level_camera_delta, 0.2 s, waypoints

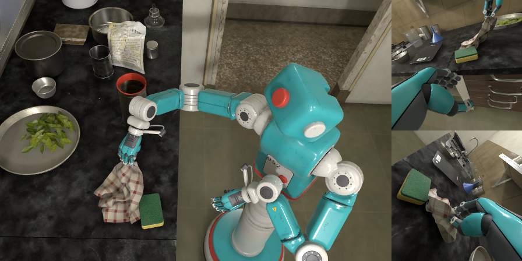R -126 881 530, -6 99 -13, -37 -15 -92, 0, tips 11 33 79, 15 40 83, 2 37 82, -8 35 81, -18 36 72. L 133 921 448, -33 82 47, 82 0 58, 36, tips 10 -8 82, 14 -54 83, 3 -54 83, -8 -55 80, -19 -56 72. Camera 1004, 5 80 59, 100 -7 0

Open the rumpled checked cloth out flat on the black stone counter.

R500446504492511504500t502513492i498487495m500495498r500500500l500499500 L489492504511500508500t500501500i500501500m500500500r500500500
